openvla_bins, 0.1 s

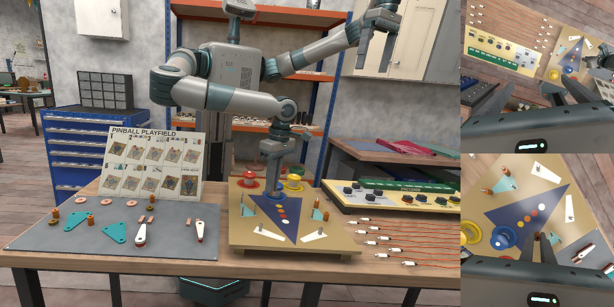R 135 114 755, -8 95 31, -72 16 -68, 15. L 487 -296 786, -7 95 30, -87 9 -48, 128. Base. Camera 452, 7 -95 -30

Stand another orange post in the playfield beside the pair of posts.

145 131 126 128 128 128 1 128 128 128 128 128 128 255 128 128 128
